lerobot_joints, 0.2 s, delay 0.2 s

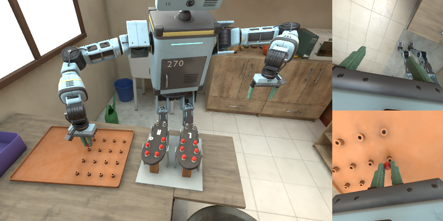R joints 54 83 -65 94 82 -67 25, 355 -560 60, -1 -1 -100, -24 -97 2, 16. L joints 131 68 -118 122 97 -83 40, 377 330 248, 0 1 -100, -20 -98 0, 100. Torso joints 494. Base. Camera 1040 -307 768, -77 17 -62, 20 98 1
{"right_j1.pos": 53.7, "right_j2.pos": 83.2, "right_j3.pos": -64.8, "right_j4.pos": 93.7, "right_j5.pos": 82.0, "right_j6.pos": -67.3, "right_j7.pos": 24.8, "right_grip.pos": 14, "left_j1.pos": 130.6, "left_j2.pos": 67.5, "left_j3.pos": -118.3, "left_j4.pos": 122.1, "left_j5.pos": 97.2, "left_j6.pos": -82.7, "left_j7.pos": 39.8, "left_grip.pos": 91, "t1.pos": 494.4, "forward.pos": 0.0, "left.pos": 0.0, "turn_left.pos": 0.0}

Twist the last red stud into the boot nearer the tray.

{"right_j1.pos": 57.1, "right_j2.pos": 83.0, "right_j3.pos": -61.9, "right_j4.pos": 100.8, "right_j5.pos": 80.8, "right_j6.pos": -74.5, "right_j7.pos": 15.7, "right_grip.pos": 0, "left_j1.pos": 130.6, "left_j2.pos": 67.6, "left_j3.pos": -118.3, "left_j4.pos": 122.1, "left_j5.pos": 97.2, "left_j6.pos": -82.7, "left_j7.pos": 39.8, "left_grip.pos": 91, "t1.pos": 494.4, "forward.pos": 0.0, "left.pos": -0.2, "turn_left.pos": 0.0}
